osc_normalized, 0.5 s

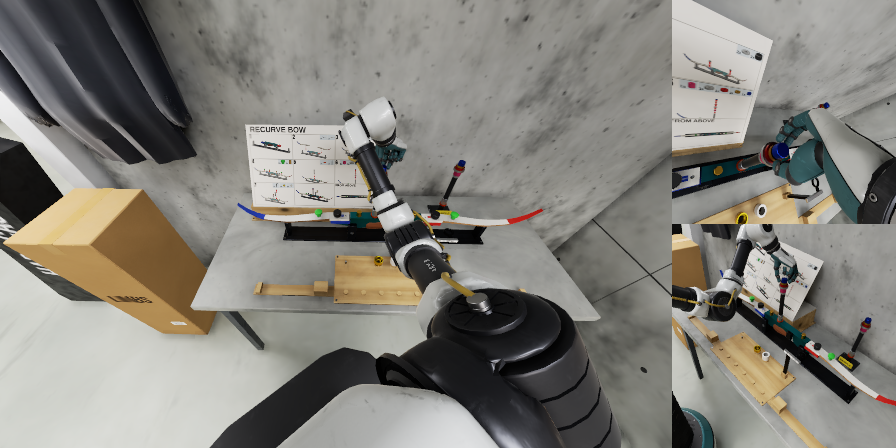R 496 -538 342, 0 0 -100, 29 -96 0, 28, tips 12 26 124, 25 68 125, 7 69 126, -9 39 59, -21 39 53. Base. Head -34 47. Camera 58 -51 756, 56 -38 -73, -57 -82 0

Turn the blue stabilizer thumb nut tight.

[0.003, -0.001, 0.004, 0.003, 0.004, 0.343, 0.43, 0.006, 0.008, 0.000, 0.000, 0.000, 0.000, 0.000, -0.010, -0.006, -0.001, 0.002, 0.019, -0.002, 0.001, 0.016, 0.000, 0.000, 0.000, 0.000, 0.000]
